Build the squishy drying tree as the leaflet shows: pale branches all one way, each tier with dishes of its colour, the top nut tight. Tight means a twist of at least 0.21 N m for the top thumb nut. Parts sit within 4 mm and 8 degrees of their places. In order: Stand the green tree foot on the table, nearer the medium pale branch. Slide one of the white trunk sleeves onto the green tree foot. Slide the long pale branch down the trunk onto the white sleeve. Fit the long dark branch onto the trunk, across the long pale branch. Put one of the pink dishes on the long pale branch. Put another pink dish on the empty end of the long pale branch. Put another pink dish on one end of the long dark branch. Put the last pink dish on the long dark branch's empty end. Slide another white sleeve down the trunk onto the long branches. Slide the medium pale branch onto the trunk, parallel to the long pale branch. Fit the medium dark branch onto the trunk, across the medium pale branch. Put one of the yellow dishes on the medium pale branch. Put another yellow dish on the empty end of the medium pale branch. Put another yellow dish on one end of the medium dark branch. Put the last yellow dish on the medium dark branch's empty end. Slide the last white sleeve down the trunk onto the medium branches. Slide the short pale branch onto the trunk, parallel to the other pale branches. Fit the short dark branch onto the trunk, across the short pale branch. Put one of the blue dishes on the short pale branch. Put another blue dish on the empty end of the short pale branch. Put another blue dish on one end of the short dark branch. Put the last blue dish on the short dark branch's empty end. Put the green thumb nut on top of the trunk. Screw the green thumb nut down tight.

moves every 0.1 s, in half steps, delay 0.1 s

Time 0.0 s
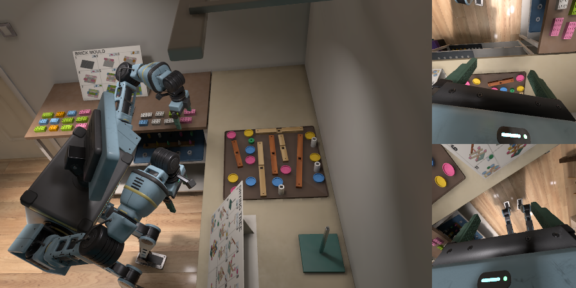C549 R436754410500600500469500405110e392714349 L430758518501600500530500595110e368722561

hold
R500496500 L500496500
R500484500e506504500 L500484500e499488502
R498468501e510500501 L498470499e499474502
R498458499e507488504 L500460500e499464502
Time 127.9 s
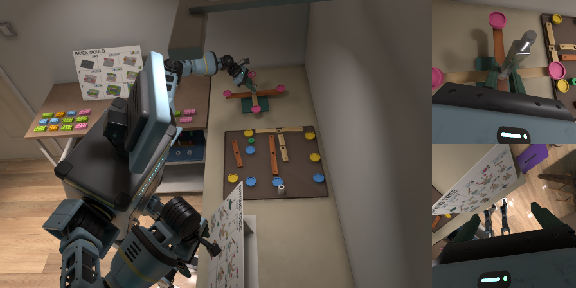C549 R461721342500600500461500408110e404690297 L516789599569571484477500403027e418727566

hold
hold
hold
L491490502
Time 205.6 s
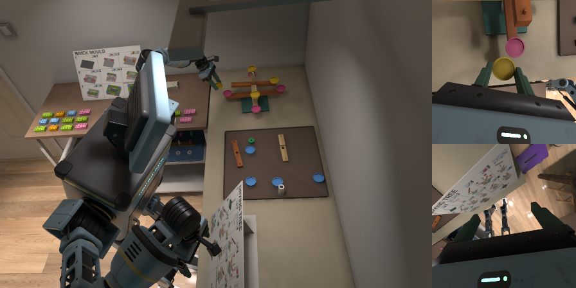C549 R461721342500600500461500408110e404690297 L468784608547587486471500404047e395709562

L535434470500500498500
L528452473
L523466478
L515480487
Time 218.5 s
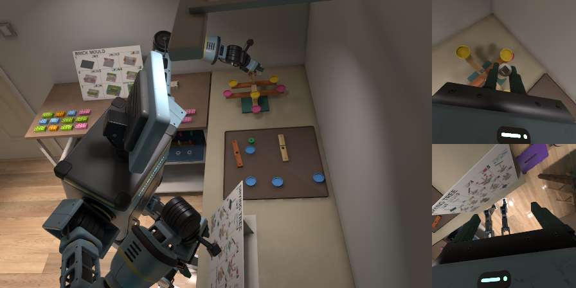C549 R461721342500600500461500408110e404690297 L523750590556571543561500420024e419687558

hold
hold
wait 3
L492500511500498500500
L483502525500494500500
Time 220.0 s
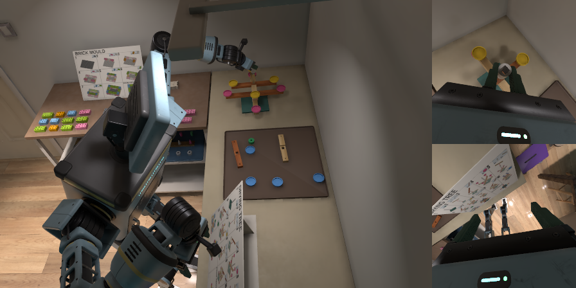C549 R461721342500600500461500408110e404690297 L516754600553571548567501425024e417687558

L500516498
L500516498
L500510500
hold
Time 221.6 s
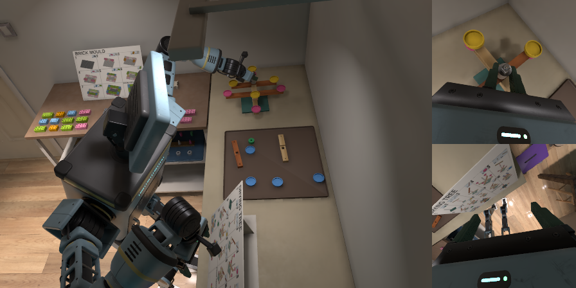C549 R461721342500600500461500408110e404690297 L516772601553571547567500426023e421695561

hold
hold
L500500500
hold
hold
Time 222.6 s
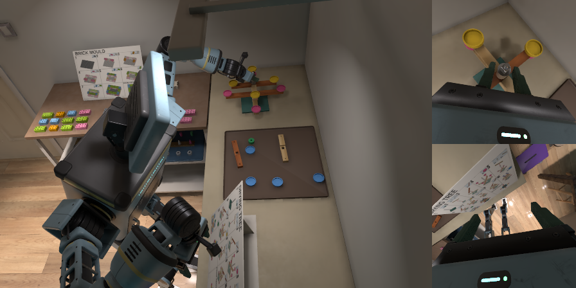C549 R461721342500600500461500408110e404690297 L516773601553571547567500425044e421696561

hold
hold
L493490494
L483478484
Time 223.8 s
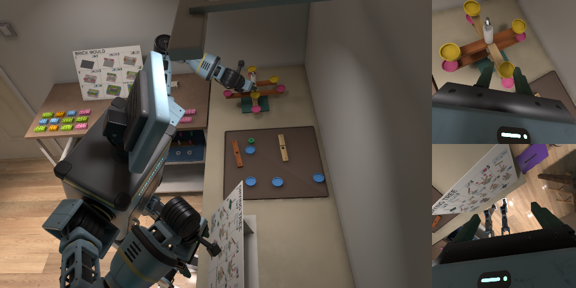C549 R461721342500600500461500408110e404690297 L511765570542573554581497441037e418693561

L537536399489472502500
L538540402489474502500
L542540404490474500500
L545542407490474500500
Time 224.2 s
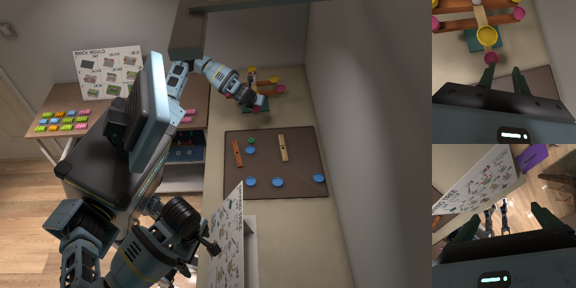C549 R461721342500600500461500408110e404690297 L519773548530578555591494459037e439707562

L547544408490474500500
L549546410490474498500
L548548412492474498500
L550548412493474496500
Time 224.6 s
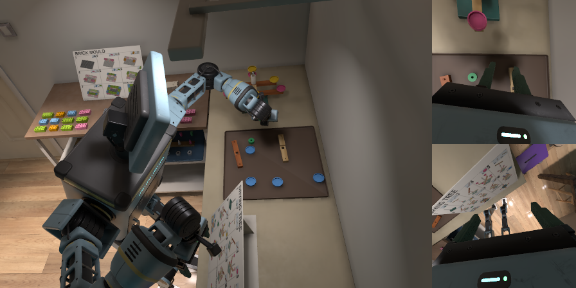C549 R461721342500600500461500408110e404690297 L529783528519583553597491479037e460728554

L550548416495476495500
L546548426499478496500e560556424
L537542438501482496500
L531534449501486496500
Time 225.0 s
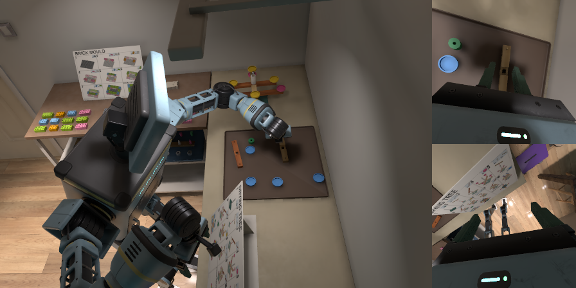C549 R461721342500600500461500408110e404690297 L539794511511584553599489497037e476745537

L521526466502490498500e529512457
L515516478502494498500e522500472
L508508489e511498486
L503504495
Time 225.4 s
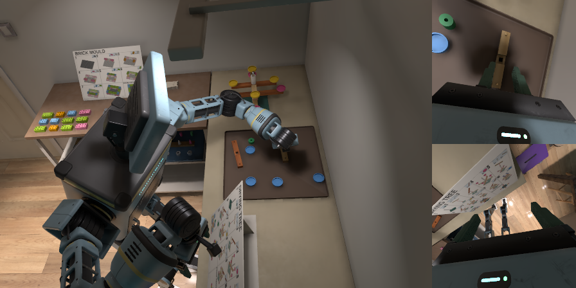C549 R461721342500600500461500408110e404690297 L543799504508583555599488504037e483748527

L500500500500500500500
hold
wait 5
L501514496
L500530492500498500500
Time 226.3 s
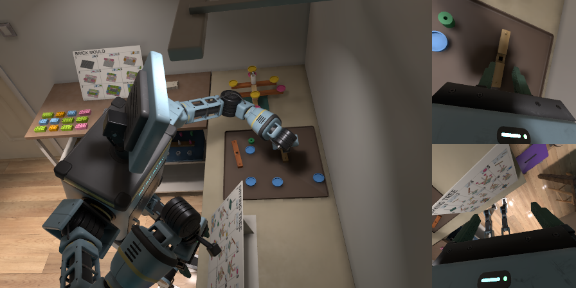C549 R461721342500600500461500408110e404690297 L544799504508583555599488504037e483748527

L500540492
L499542494
L498534498
L500520498
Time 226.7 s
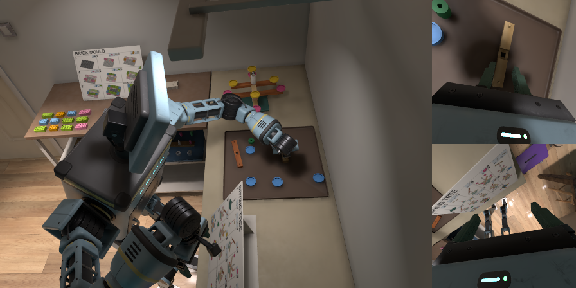C549 R461721342500600500461500408110e404690297 L543807503507583555599488505037e483752524

L500508498
hold
L500500500
hold
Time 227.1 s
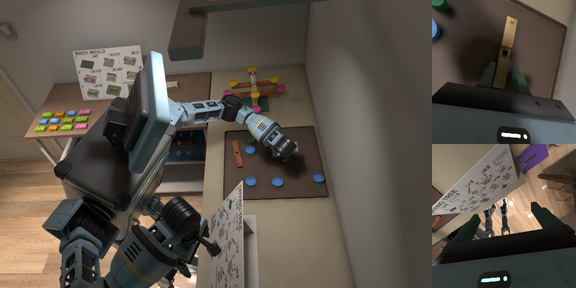C549 R461721342500600500461500408110e404690297 L543809502507583555599488505037e483753524

hold
L500504500
L500506500
L500510500
L500512500
L500512500
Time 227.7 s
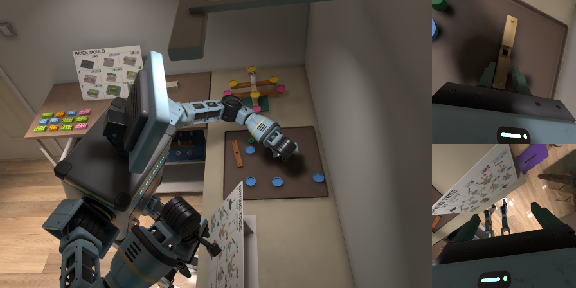C549 R461721342500600500461500408110e404690297 L544811502507583555599488505037e483753524

L500510500
L500510500
L500512500
L500510500
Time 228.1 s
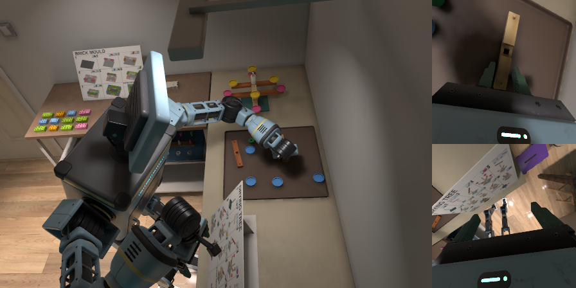C549 R461721342500600500461500408110e404690297 L543813502507583555599488505037e483754523

L500508500
L500506500
L500500500
hold
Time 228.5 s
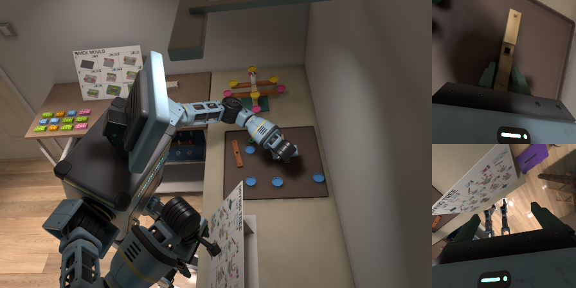C549 R461721342500600500461500408110e404690297 L543815502507583555599488505037e483755523

hold
hold
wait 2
L500500500500500500480
hold
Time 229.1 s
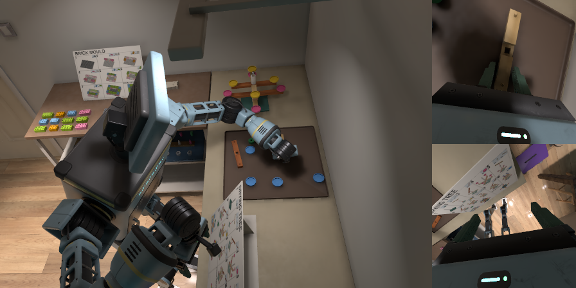C549 R461721342500600500461500408110e404690297 L543814502507583555599488505037e483755523

hold
hold
hold
L500500500500500498492
hold
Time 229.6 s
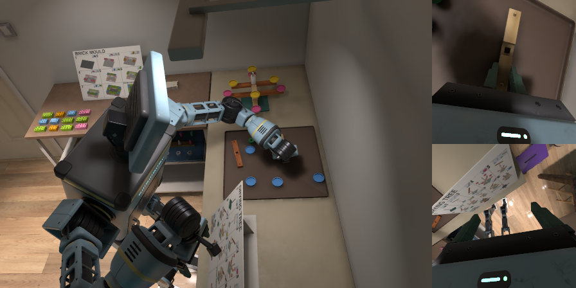C549 R461721342500600500461500408110e404690297 L543814502507583555599488505025e483755523

hold
L500486500
L500470502
L503452515498500502500
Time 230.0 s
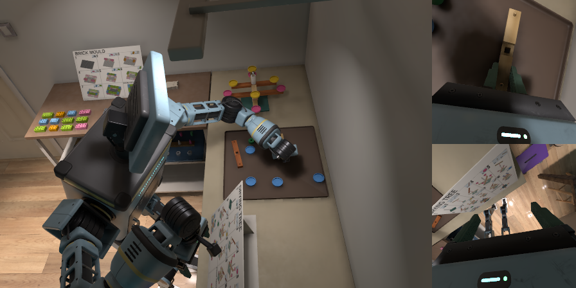C549 R461721342500600500461500408110e404690297 L543812502508583555599487505025e483754523

L505442534497502504500
L504438560495502503500
L502438580493502503500
L495440593495502503500
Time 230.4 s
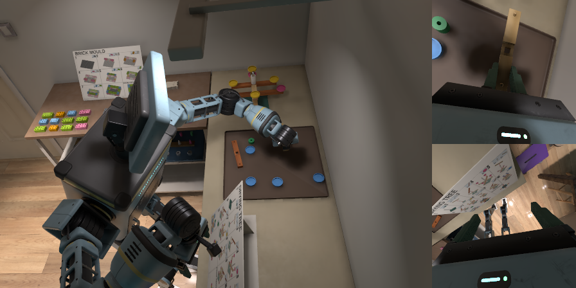C549 R461721342500600500461500408110e404690297 L544800512507585552599489504025e481748530

L489442594497502504500
L485442595499502504500
L481442594501502504500
L479444594501502504500
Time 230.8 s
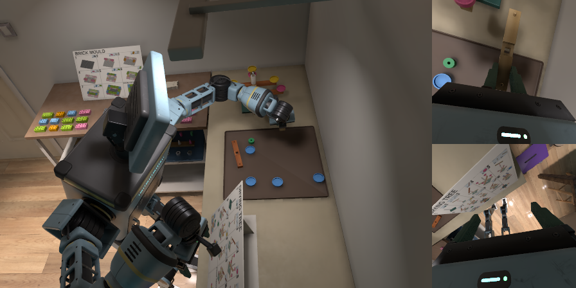C549 R461721342500600500461500408110e404690297 L542787533506586551600491502025e473738543

L477444593501502504500
L475442595503500505500
L471442594503500505500
L469444592503502505500
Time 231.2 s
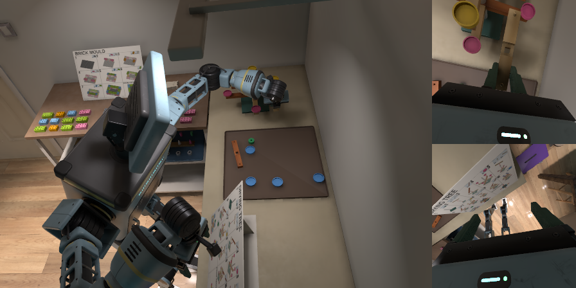C549 R461721342500600500461500408110e404690297 L536774553504586552600494501025e463729552

L469444592505502503500
L467444591505500503500
L468446589504498503500
L469454582504498503500
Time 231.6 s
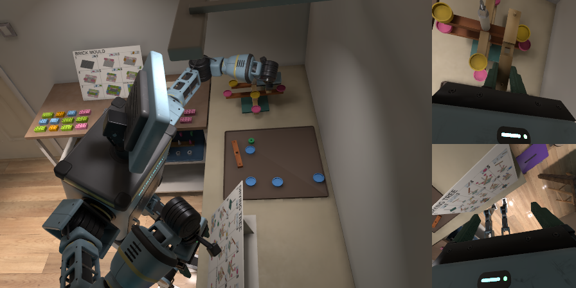C549 R461721342500600500461500408110e404690297 L529762573503584554600497500025e453720558

L472462570504500503500
L474472556502498502500
L481482541
L489492526500498502500
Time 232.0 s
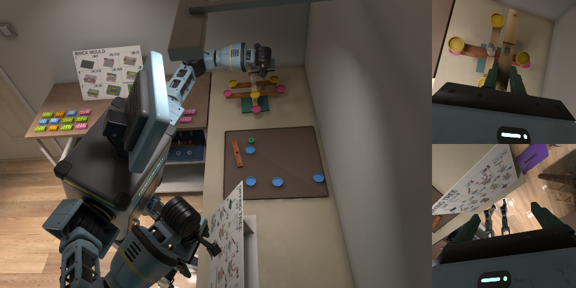C549 R461721342500600500461500408110e404690297 L523755587501583555600499501025e447714560

L493500513e498506502
hold
hold
hold
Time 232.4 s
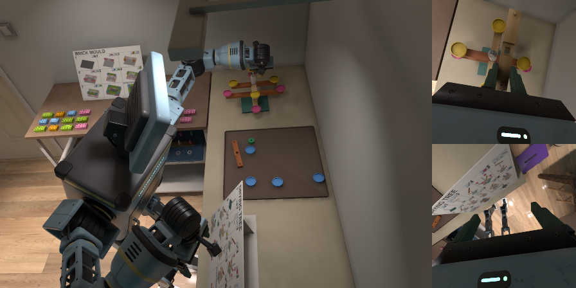C549 R461721342500600500461500408110e404690297 L522755590500584555600499501025e445714561

hold
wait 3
L490500500
L478500500
L465502499
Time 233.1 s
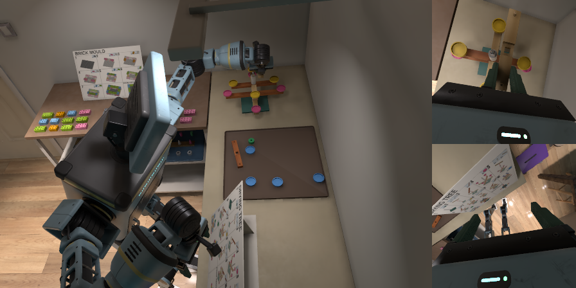C549 R461721342500600500461500408110e404690297 L522755590500583555600499501025e445714561

L462506496498498502500
L470512498
L484520499
L496522499
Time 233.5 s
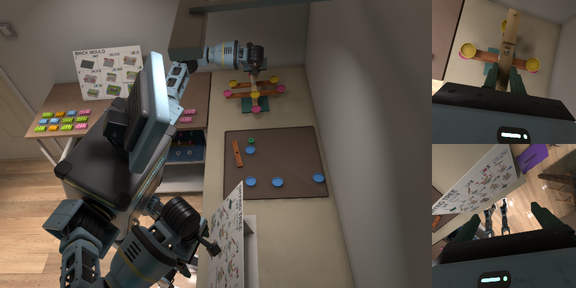C549 R461721342500600500461500408110e404690297 L514756589499584554600500502025e438710562

L500518500
L500516500
L500516500
L500518500
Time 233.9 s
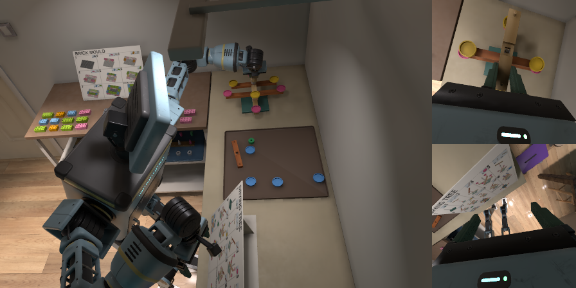C549 R461721342500600500461500408110e404690297 L514760589499584554600500502025e438710562

L500516500
L500510500
hold
L500500498500500500500
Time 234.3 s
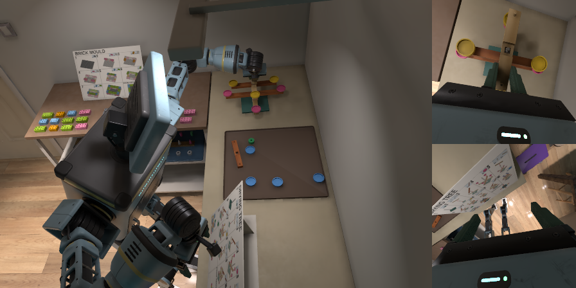C549 R461721342500600500461500408110e404690297 L514763589499584555600500502025e438710562

hold
L500500500
L500506500
L500512500
L500512500
L500508500
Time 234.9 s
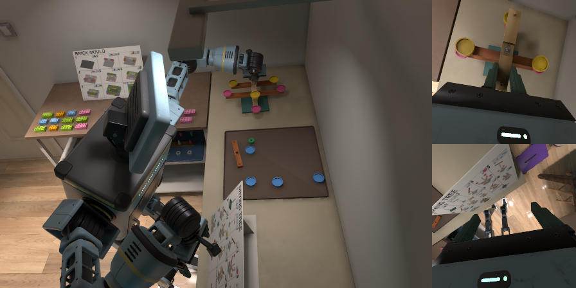C549 R461721342500600500461500408110e404690297 L514765589499584555600500502025e438710562

hold
hold
L500500500500500500515
hold
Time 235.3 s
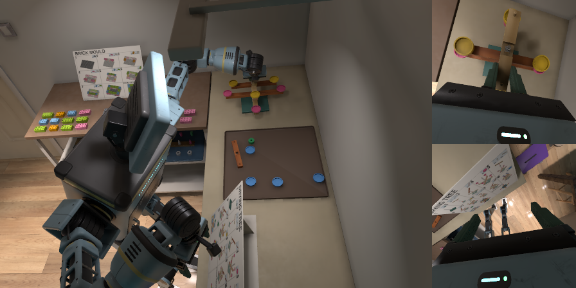C549 R461721342500600500461500408110e404690297 L514766589499584555600500502025e438710562

hold
hold
hold
hold
L500488492
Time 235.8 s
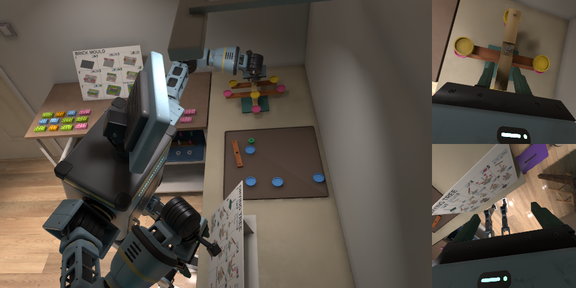C549 R461721342500600500461500408110e404690297 L514766589499584555600500502040e438710562

L501478486
L500474482500504500500
L500476480498508500500
L498484477498516500500
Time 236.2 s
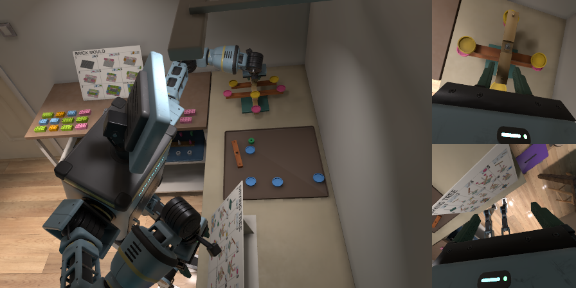C549 R461721342500600500461500408110e404690297 L514761586500584555600500500040e438709562

L497492477498526502500
L497498477496532501500e466490505
L497502475496536501500e464492505
L495506474496538501500
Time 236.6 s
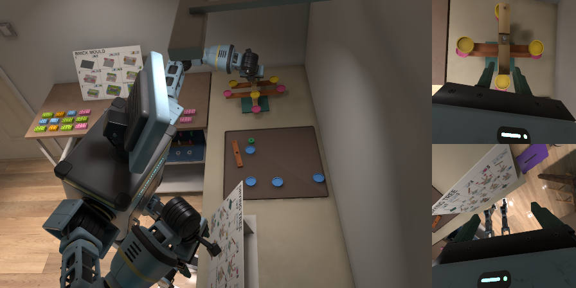C549 R461721342500600500461500408110e404690297 L514760581511585552598500480040e432707563

L495506474496538501500
L493506472496538501500
L493510472496538501500
L493512474495538503500
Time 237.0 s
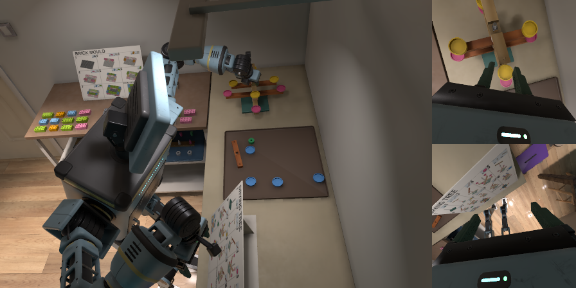C549 R461721342500600500461500408110e404690297 L512761575524586545588500452040e425704563

L493510472495538503500
L491512472496540501500e467500501
L491512472496540501500
L491512472498538502500
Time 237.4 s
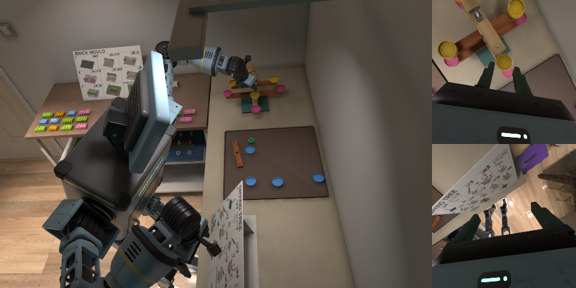C549 R461721342500600500461500408110e404690297 L511763569535587534570500429040e418702564

L491514472497538504500
L490516469497538504500
L488516469498538502500
L488516471498538502500e478506500
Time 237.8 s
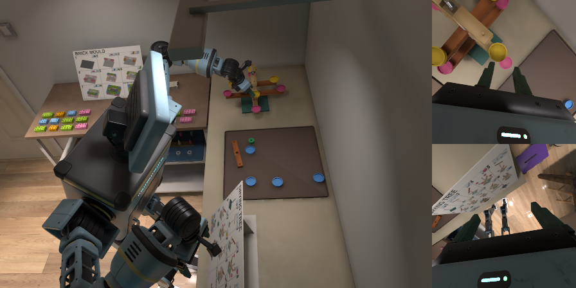C549 R461721342500600500461500408110e404690297 L509767563541588522547500412040e412702563

L488516471497538504500e482508500
L488516469497538504500e484506499
L488518469498538502500
L488518469500540502500
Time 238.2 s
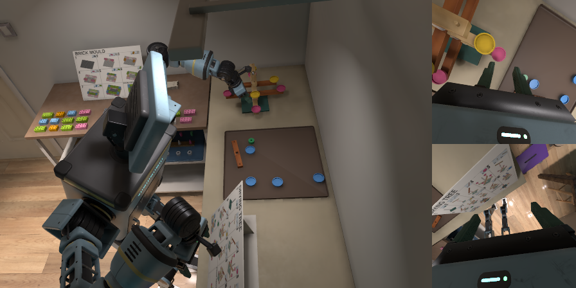C549 R461721342500600500461500408110e404690297 L506770556544589509520500402040e408703563

L486516467500540502500
L484520466499538504500
L486520469500538502500
L484522466500538502500e495516503
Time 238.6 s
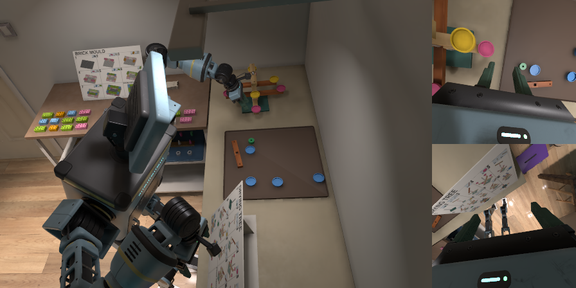C549 R461721342500600500461500408110e404690297 L503774549544590496491500400040e406703563

L484520466500538502500
L484522466499540504500
L482524466499540504500
L482522466500538502500
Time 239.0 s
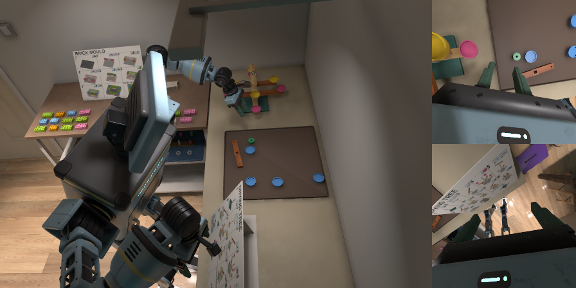C549 R461721342500600500461500408110e404690297 L500779542539591484462500408040e406706563

L482522466500538502500e504516503
L480524465500538502500e507518504
L481526463500538502500e509514504
L481526463502540502500e511510504
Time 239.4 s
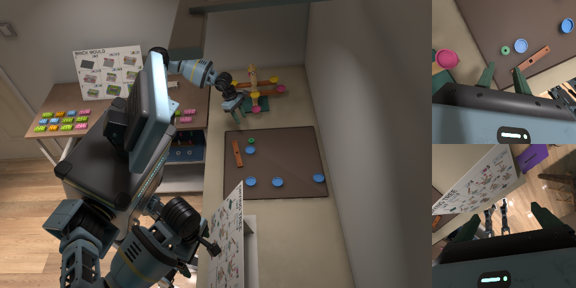C549 R461721342500600500461500408110e404690297 L496784534532591474437500422040e407709564

L481528463502540502500
L481526463502538502500
L479528463502538502500
L479530463502538502500
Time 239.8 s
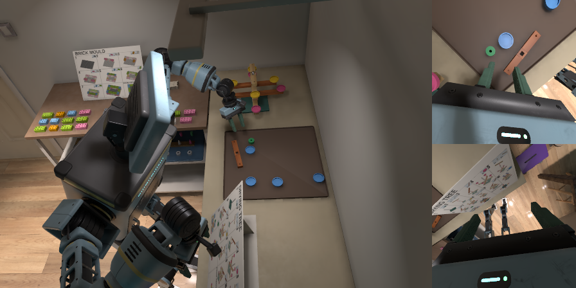C549 R461721342500600500461500408110e404690297 L492790526522592468417500444040e410711565

L481530463502538502500
L482528466504534501500
L484526468504530501500e526512501
L489520475504526501500
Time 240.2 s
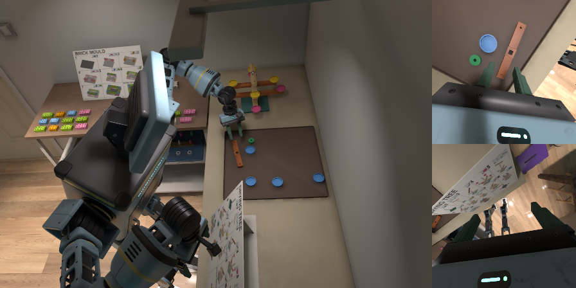C549 R461721342500600500461500408110e404690297 L487797518512593466405500468040e417712565

L491514482502520500500
L495510487502512500500
L498506491502506500500
hold
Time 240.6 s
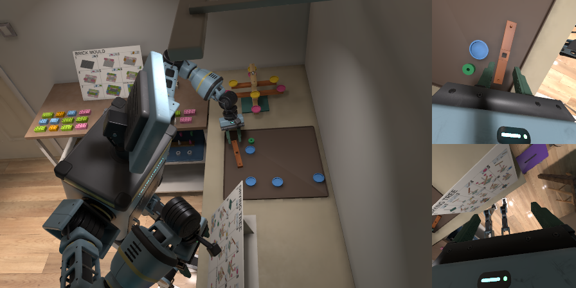C549 R461721342500600500461500408110e404690297 L486800515507594466402500481040e421714565

L500502500
hold
L500500500
hold
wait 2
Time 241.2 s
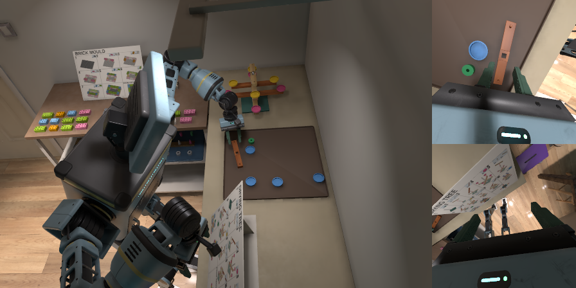C549 R461721342500600500461500408110e404690297 L486800514507594467402500481040e421714565

L500514502500502500500
L501530504
L501546504
L499556504
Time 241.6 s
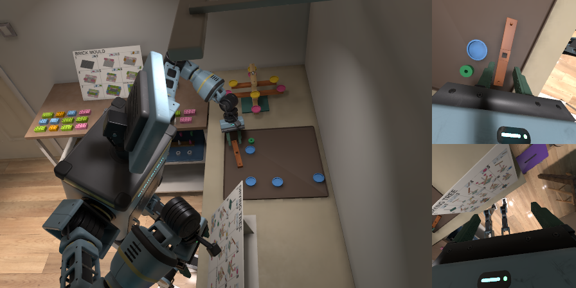C549 R461721342500600500461500408110e404690297 L486804515507594467402500482040e423714565

L500548500
L500534500500500500500
L500518502
hold
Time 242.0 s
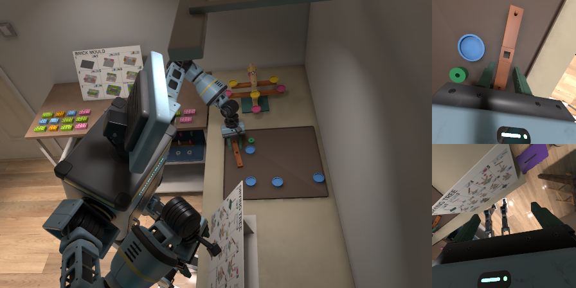C549 R461721342500600500461500408110e404690297 L486814515506594466402500482040e429716565

L500502500
L500500498500500500477
hold
L500500500
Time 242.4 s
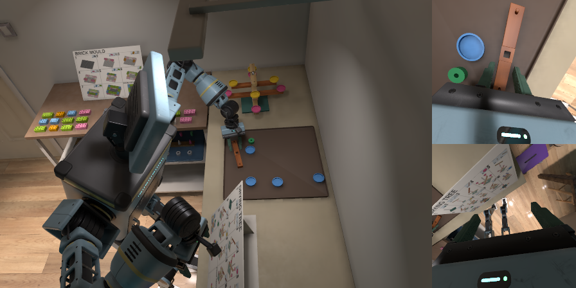C549 R461721342500600500461500408110e404690297 L486814515506594466402500482032e430716565

hold
hold
hold
L500486500e485502503
L500468502
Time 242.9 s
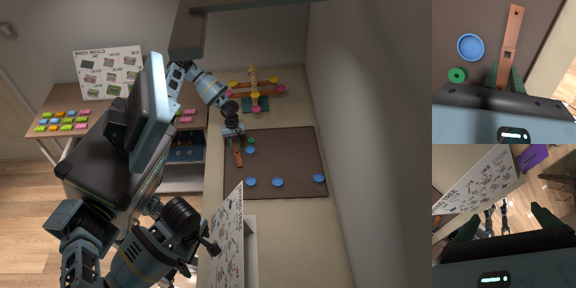C549 R461721342500600500461500408110e404690297 L486814515506594467402500482025e430716565

L501446515500492500500
L501430533500482500500
L504424550500472500500
L507430565500466500500e433484497
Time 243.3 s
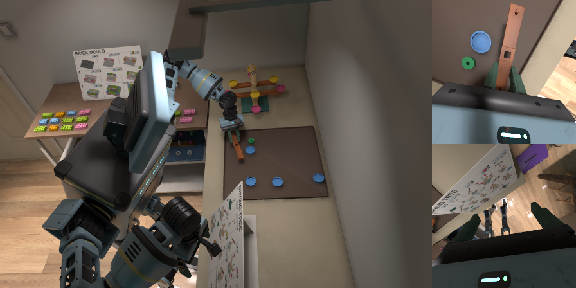C549 R461721342500600500461500408110e404690297 L486801520509594467404500473025e421714565

L512438572500462500500e440488496
L516442573500462500500e454488495
L518444571502462500500e466488495
L521444569502462500500
